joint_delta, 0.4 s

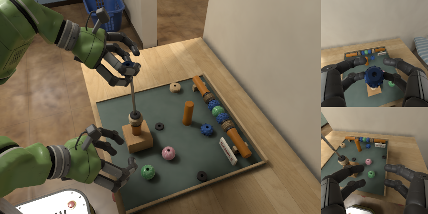R joints 1 -63 54 122 31 -72 97, 432 -162 218, 78 16 -60, 20 -98 0, 40, tips 18 -28 131, 18 28 130, -18 28 130, -18 -28 130. L joints -33 -31 67 101 16 -100 133, 513 -4 336, 80 -21 -56, -26 -97 0, 32, tips 18 24 131, 18 -24 130, -18 -27 131, -18 27 131. Torso joints 787. Base. Camera 402 -460 731, 23 61 -76, 94 -35 1

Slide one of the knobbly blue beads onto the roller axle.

R500500500500500500500499t500501500i500500500m500500500r500500500 L503500481497489528491499i500500500m500518492r500481492
